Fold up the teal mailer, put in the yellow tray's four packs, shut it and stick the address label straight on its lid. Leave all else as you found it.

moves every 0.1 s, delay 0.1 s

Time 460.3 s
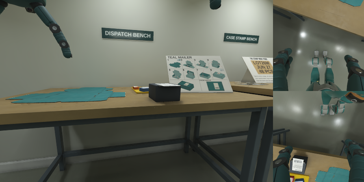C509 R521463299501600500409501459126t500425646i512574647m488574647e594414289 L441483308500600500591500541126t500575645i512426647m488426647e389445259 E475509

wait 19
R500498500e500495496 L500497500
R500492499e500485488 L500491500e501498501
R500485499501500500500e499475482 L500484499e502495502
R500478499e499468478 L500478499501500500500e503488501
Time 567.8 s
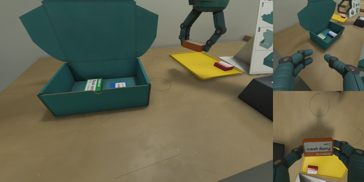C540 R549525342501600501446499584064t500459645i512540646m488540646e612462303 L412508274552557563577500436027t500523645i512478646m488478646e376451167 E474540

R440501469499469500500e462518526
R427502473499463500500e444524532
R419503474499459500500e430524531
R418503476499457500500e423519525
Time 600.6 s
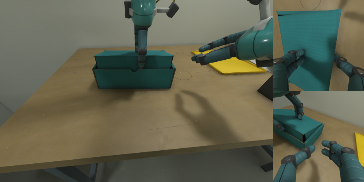C540 R543526320466553578584480551015t500483646i512516647m488515646e629492240 L503530334500599515500515401070t500545645i512458645m488458646e437458294 E500540

L500505493488500500500t500503500i500492501m500493501
L500506495490500500500t500499500i500495501
L500507496493500500500
L500507498495500500500e505503500
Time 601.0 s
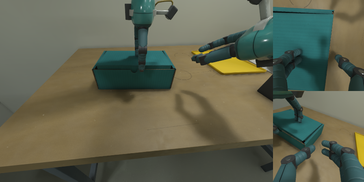C540 R543525320466553578584480551015t500483646i512516647m488515646e629492240 L503531331500600500500500400084t500550646i512449646m488449647e440461294 E500540

L499507498i500501501m500502500
L500505498498500500500i500503500m500503500
Li500504500m500504500
L500505499i500505500m500505500
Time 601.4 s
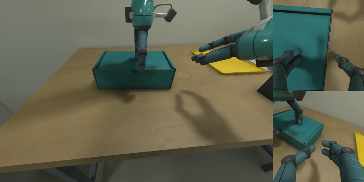C540 R543525320466553578584480551015t500483646i512516647m488515646e629492240 L503532330501600497500497400084t500549646i512447646m488448646e440461295 E500540

Li500506501
L499503498i500506501m500505501
L500495499i500507501m500506501
Rt500496500i500503500m500504500 L500485500499500500500t500498500m500506501
L499476501t500490500i500511500m500511500
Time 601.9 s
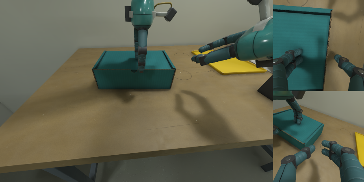C540 R543526320466553578584480551015t500483646i512516647m488515646e629492240 L503531330500600496500496400079t500549646i512452647m488453647e440461295 E500540

Rt500497500 L496474500501500500500i500511500m500511500
L489474500t500492500i500511500m500511500
L481476501t500492500i500512500m500512500
L478480501499500500500t500489500i500512500m500513500
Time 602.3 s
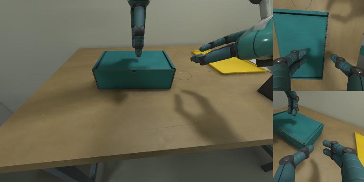C540 R543525320465553578584480551022t500480646i512519647m488519646e629492240 L500520330500600498500498400057t500539646i512464647m488465647e437455294 E500540

L481484500t500488500i500513500m500513500e483488497
L489491499t500488500i500513500m500513500
L496498500t500488500i500512500m500508500
Lt500488500i500506500m500507500
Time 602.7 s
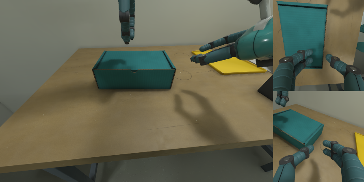C540 R543525320466553578584480551022t500480646i512519647m488519646e629492240 L493514330501600497500497400028t500525646i512479647m488480647e430451293 E500540

Lt500494499i500505499m500505499
L500500500t500499499m500503499
Lt500496498i500506498m500505498
Lt500498500i500502500m500502500 B500499496
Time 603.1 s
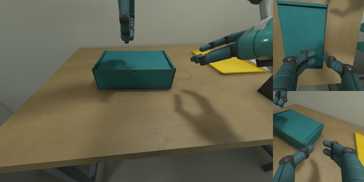C540 R543525320466553578584480551022t500480646i512519647m488519646e629492240 L493514330500600497500497400015t500517645i512485646m488486646e430451293 E500540

Lt500493498i500505498m500505498 B500496485
R501500500 Lt500489496i500508497m500508497 B499493469
Lt500501501i500498501m500498501 B498489454
B497486442
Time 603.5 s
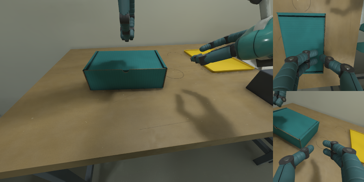C540 R543525320466553578584480551022t500480646i512519647m488519646e628492242 L493514330501600497500497400000t500508642i512492644m488492644e428451292 E500540

B497485434
B497485430
B497485431
B497485437
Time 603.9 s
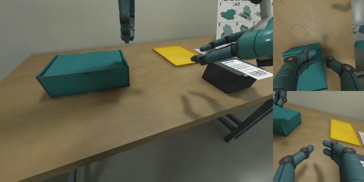C540 R543525320465553578584480551022t500480646i512519647m488519646e628492243 L493514330500600497500497400011t500515645i512487647m488487647e427451291 E500540

B498487447
B499491460
B499495474
hold
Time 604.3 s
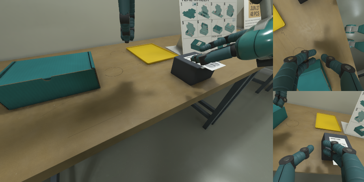C540 R543525320465553578584480551022t500480646i512519647m488519646e628492241 L493514330500600497500497400011t500515645i512486647m488487647e428451293 E500540

hold
hold
hold
hold
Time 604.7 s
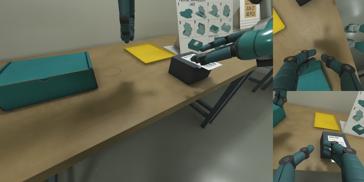C540 R543525320466553578584480551022t500480646i512519647m488519646e629492239 L493514330500600497500497400011t500515645i512486647m488487647e430451293 E500540

hold
hold
R501501500501499499500
R508503499506495492500
R516506497512490483500
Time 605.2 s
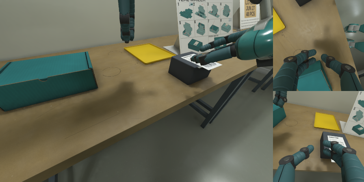C540 R543525320465552578583479551022t500480646i512519647m488519646e629492239 L493514330500600497500497400011t500515645i512486647m488487647e430451293 E500540

R522509496517485475500
R527511496521482470500
R530512496524480466500e512481477
R530512495524479465500
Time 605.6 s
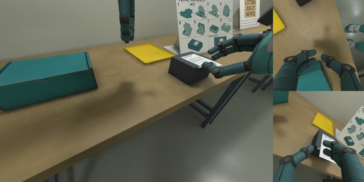C540 R552529319466545583558441556022t500480646i512519647m488519646e634486232 L493514330500600497500497400011t500515645i512486647m488487647e430451293 E500540

R529511496523480467500
R526511496521482470500
R521509497517485476500
R517506498513489482500
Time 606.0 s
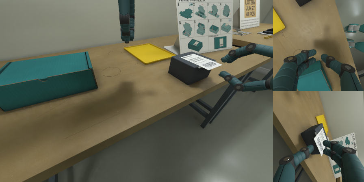C540 R564533317460534585505408539022t500480646i512519647m488519646e638481222 L493514330500600497500497400011t500515645i512486647m488487647e430451293 E500540

R509503499507494490500
R503501500
hold
hold
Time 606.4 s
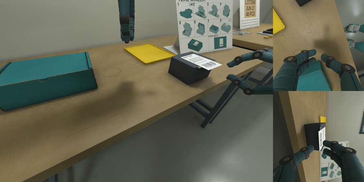C540 R568535316457531584485405528022t500480646i512519647m488519646e638482217 L493514330500600497500497400011t500515645i512486647m488487647e430451293 E500540

R496502512500499500500
R492505523500498500500e495510520
R491505527e493511524
R491504523500499500500t500505500i500496500m500497500e493509522
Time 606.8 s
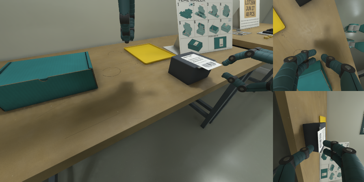C540 R567536321455531584485405527022t500480646i512519647m488519646e637485221 L493514330500600497500497400011t500515645i512486647m488487647e430451293 E500540

R492502518i500495500m500496500e494506518
R494502512t500505500i500495500m500496500e496503513
R496501507t500505500i500495500m500496500e498501508
R499501502t500505500i500495500m500496500e499500503
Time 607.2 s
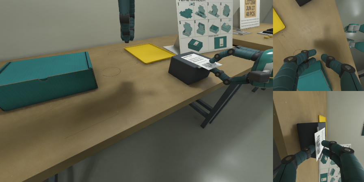C540 R563537329454531583485405527014t500484646i512515647m488516646e635487229 L493514330500600497500497400011t500515645i512486647m488487647e430451293 E500540

Rt500505500i500495500m500496500e500499500
Rt500505500i500494500m500496500
Rt500505500i500494500m500496500
Rt500505500i500495500m500496500
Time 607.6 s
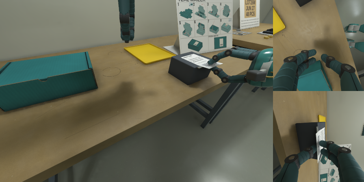C540 R563538330455531583485405527003t500490646i512509647m488511646e634488230 L493514330500600497500497400011t500515645i512486647m488487647e430451293 E500540

Ri500499499m500496500
Rt500501499m500495500
Rt500505498i500494498m500498499 Lt500496500i500504500m500504500
R500498500t500511495i500489496m500494497 Li500505500m500505500
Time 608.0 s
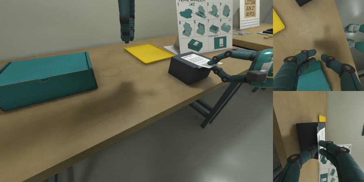C540 R563538329455531583485405527000t500492646i512509647m488508647e634487230 L493514330500600497500497400011t500515645i512486647m488487647e430451293 E500540

R500496500t500517492i500485494m500490495 Lt500496500i500505500m500505500
R500494499t500517491m500489495 Lt500496500i500505500m500506500
R501492497501500501500i500485493 Lt500496500i500505500m500505500
R503488496503500502500m500488494 Lt500496501
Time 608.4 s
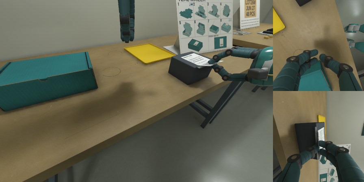C540 R563536329455531583485405527000t500494646i512506647m488508646e635486230 L493514330500600497500497400001t500510645i512492647m488492647e430451293 E500540

R503486495504500502500 Lt500498499i500502499m500502499
R503483495505500502500i500487494 Lt500493497i500506497m500506497
R503480495505500503500 Lt500488494i500510496m500511496
R502478495506500504500e502500488 Lt500485493i500512495m500512495
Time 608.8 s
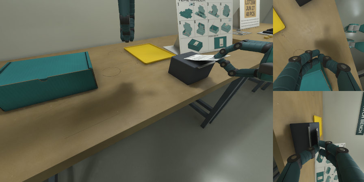C540 R564530327454525585488403522000t500494645i512506647m488507646e636486225 L493514330500600497500497400000t500506645i512496646m488496646e430451293 E500540

R501477497506500503500e502501488 Lt500492496i500507497m500507497
R500479498505500503500e501502491 Lt500499500i500501500m500501500
R496483499504500502500 Lt500501500m500500499
R480488500 Li500501500m500500499
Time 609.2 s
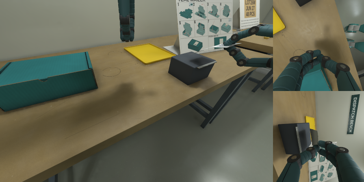C540 R565520326453516587492401515000t500494645i512506647m488507646e637486220 L493514330500600497500497400000t500505645i512498646m488498646e430451293 E500540

R461491501500501500500 Lt500498499m500501499
R442495501498502500500
R427497500497502499500 L497500500500499499500
R414498499497501498500e458534565 L478498501500495493500
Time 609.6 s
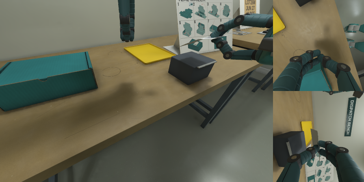C540 R550516326454515588494401514000t500494645i512506647m488507646e634487232 L493514330500600497500497400000t500506645i512497646m488497646e430451293 E500540

R406498499497501498500e440541569 L454496502501489486500
R406498499497501498500e427541564 L432496502501484480500
R409500498497502498500e419536554 L422497501500482477500
R414500499497502498500e414528542 L422498500501482478500
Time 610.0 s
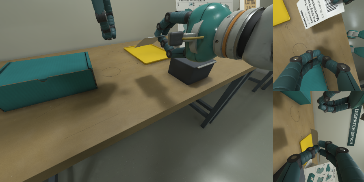C540 R512515326456520588492402518000t500494645i512506647m488507646e610503259 L477513331519598499514497401000t500506645i512497646m488497646e406452287 E500540

R415499499498501499500e411519532 L426498500501483480500
R413502498497501499500e409512523 L427502500500485482500
R411502498497501499500e407505514 L427504501500486482500
R415501499498501500500e412498505 L429506501501486483500
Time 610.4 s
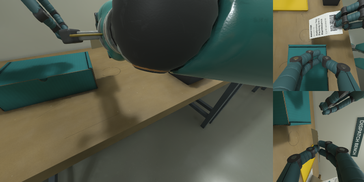C540 R475516326459524588489403522000t500494645i512506647m488507646e573512275 L445512331547588508536490407000t500506645i512497646m488497646e377456265 E500540

R422503499498501500500e421493498 L434508500501487485500
R435503499498501500500e434490493 L445506500501489487500
R451502499e451490491 L459505500501492490500
R473501500499500500500 L477503500500496495500
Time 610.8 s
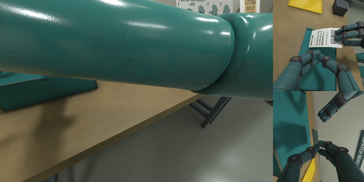C540 R441517326461527588489404525000t500494645i512506647m488507646e539510275 L418514332563575520549481415000t500505645i512497646m488497646e367458249 E500540

L493502500
R501500501 L501500501500500500500
R501500501
L501501500500501501500
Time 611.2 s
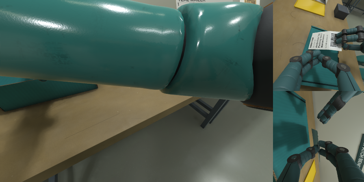C540 R434517326461528588489404525000t500494645i512506647m488507646e531508273 L412515332566572522551479417000t500505645i512497646m488497646e366459247 E500540

R500505501499500500500 L504502506502510508500
R501511500498500499500 L509503513504522517500
R502515500497500499500 L514505517505531524500
R502515500496501498500 L516507518506534527500
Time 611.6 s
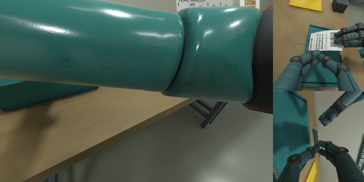C540 R434519326461529587488404527000t500494645i512506647m488507646e532509273 L413516335560579515540487409000t500505645i512497646m488497646e369460253 E500540

R501514499496500498500 L517509517506534527500e531495541
R501512498496500498500 L517511515506532526500
R502510497496500498500 L517513511505527523500
R501507496497500499500 L518514507504522519500
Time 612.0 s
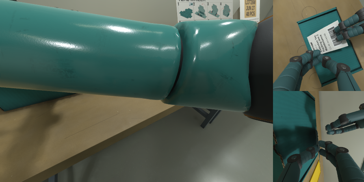C540 R435525325463535586486406532000t500494645i512506647m488507646e531510272 L420520342528596501493503400000t500505645i512497646m488497646e382459270 E500540

L518519501503518515500
Rt500512494i500490496m500490496 L518522497503516512500
R500500500t500505498i500496499m500496499 L513521497502511508500
Rt500499500i500501500m500501500 L507519498501505504500
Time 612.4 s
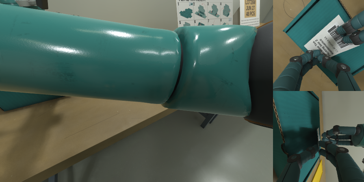C540 R435527324463538585485407535000t500494645i512506647m488507646e531511271 L427528343505600501464503407000t500505645i512497646m488497646e389461277 E500540

Rt500498500i500502500m500502500 L503516499501502501500
Rt500497500i500503500m500503500 L501513499
Rt500496500i500504500m500505500 L500513499t500493497i500505498m500505498
Rt500491499i500507499m500507500 L500513499t500488494i500509496m500510496
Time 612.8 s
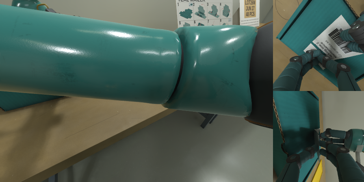C540 R435528324463538585485407535000t500492646i512508647m488509646e531511271 L428532343501600504459504409000t500506644i512498646m488497646e390463278 E500540

R499500501t500491499m500504500 Lt500486493i500511495m500511495
Rt500492499
Rt500495500i500502500m500501500 Li500509496
hold
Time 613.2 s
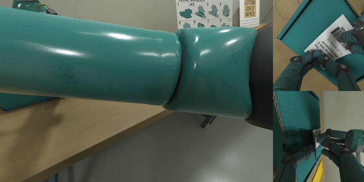C540 R435528324463538585485408535015t500483645i512514646m488514646e531511271 L428532343501600504459504409000t500504643i512499645m488499645e390463278 E500540

R499498502
Rt500500501
R499498502t500501500
Rt500502500
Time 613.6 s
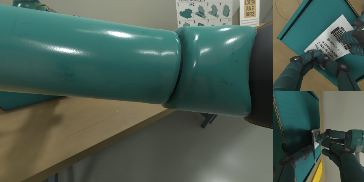C540 R435527324463538585485407535018t500480645i512515646m488515646e531511271 L428532343501600504459504409000t500504643i512499645m488499645e390463278 E500540

Rt500503500
hold
R500500500t500502500
R501500497e502498502
